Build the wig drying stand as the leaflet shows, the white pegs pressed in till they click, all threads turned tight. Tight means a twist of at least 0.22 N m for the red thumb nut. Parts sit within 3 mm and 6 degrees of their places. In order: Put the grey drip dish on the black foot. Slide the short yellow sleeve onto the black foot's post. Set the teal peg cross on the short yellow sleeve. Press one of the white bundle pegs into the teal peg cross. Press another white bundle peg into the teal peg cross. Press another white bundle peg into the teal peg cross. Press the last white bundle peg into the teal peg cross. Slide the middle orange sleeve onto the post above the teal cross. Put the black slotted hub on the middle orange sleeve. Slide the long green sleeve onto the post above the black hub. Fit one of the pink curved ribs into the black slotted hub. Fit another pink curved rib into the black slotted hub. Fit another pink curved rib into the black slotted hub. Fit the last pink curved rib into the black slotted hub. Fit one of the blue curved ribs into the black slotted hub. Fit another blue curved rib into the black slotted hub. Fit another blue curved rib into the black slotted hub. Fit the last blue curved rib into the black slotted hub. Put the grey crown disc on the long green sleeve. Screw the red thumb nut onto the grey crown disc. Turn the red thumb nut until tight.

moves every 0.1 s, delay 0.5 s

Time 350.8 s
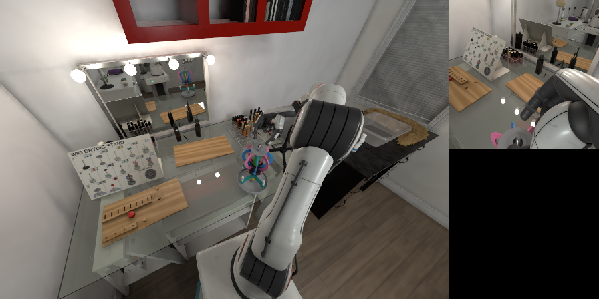C544 R546615391465586463424498565029t521532677i522602678m509562605r486557594l470555584e548540308

hold
hold
R493502497501499499500t500499500i500501500
R485506494501497499500
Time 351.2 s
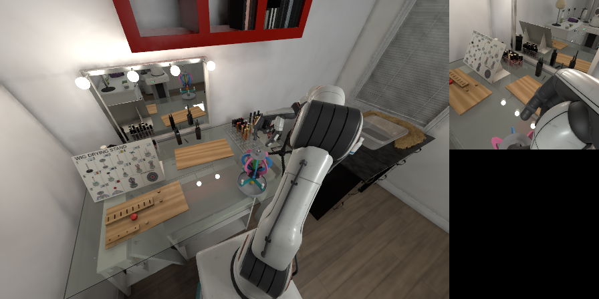C544 R546618391465586463424498565029t521532677i522602678m509562605r486557594l470555584e548540308

R472511491502495499500
R461516489503493498500
R449521486503490497500
R444524484504489497500
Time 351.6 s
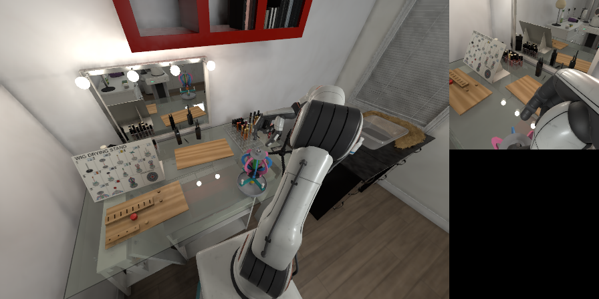C544 R545618391466586463424498565029t521531677i522602678m509562605r486557594l470555584e547540308

R442525483505489498500
R442524482505489498500
R443524483505490498500
R443525483505490499500
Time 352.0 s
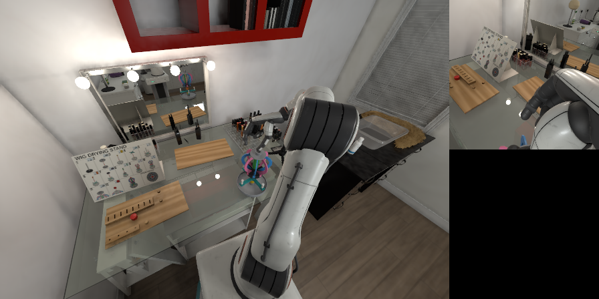C544 R529625386473589462417498556030t521531677i522603678m509562605r486557594l470555584e541537304

R442525483505490499500
R442524483505490499500
R442524483506490500500
R442525483506490500500
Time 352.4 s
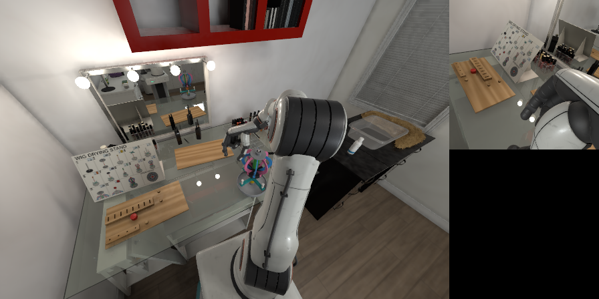C544 R504637379483592464409499540030t521531677i522603678m509562605r486557594l470555584e532535301

R443525483506490500500
R443525483506490501500
R443525482506489501500
R443524483506489501500
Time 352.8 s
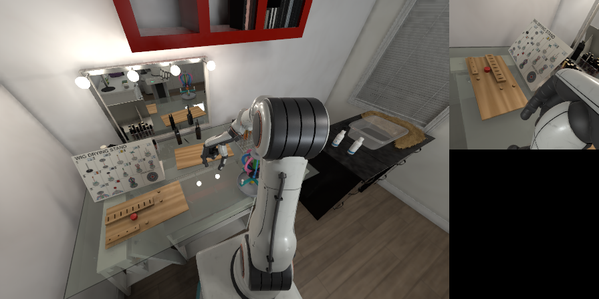C544 R479649372492594468403500524030t521531677i522603678m509562606r486557594l470555584e525534301

R442524483505490502500
R443525483505490502500
R443525483506490502500
R444524483506490502500
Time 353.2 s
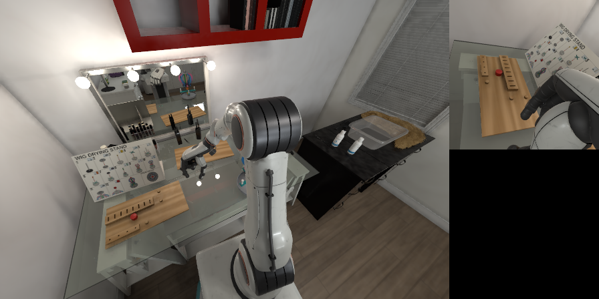C544 R454661364499597475400501507030t521531677i522603678m509562606r486557594l470555584e516537305

R443525482506490503500
R442525482505490503500
R443525483505489503500
R444524483506489504500
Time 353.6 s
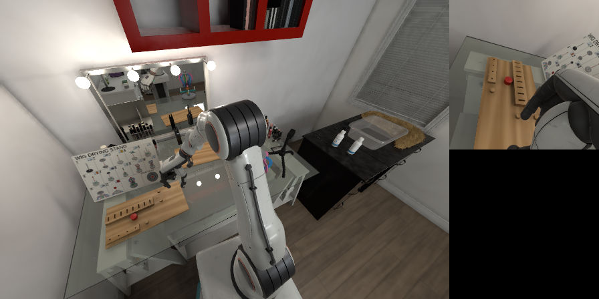C544 R430672357503598482400501491030t521531677i522603678m509562606r486557594l470555584e503542310

R444524483506490504500
R445524483505490504500
R449522485504491504500
R458518487504492503500
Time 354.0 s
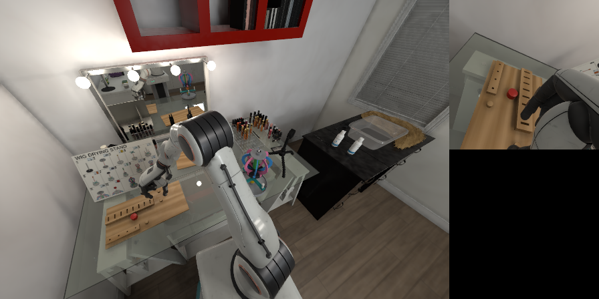C544 R405684350505599489403502474030t521531677i522603678m509562606r486557594l470555584e487552313

R470512491503495503500
R481507495502497503500
R491502499
hold
